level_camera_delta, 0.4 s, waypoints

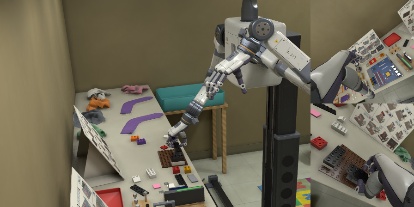R 48 903 1823, 0 100 0, -99 0 -13, 16, tips 18 25 107, 17 67 108, 7 45 63, -11 43 56, -22 42 51. L 203 411 1206, 0 100 0, 99 0 17, 96, tips 15 12 123, 21 -106 124, 4 -106 125, -13 -107 122, -28 -104 102. Base. Camera 948, -2 34 94, 100 7 0

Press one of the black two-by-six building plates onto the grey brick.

R501507500500500500485t500509496i502489495m500500500r500500499l500500500 L500500500 B500500500
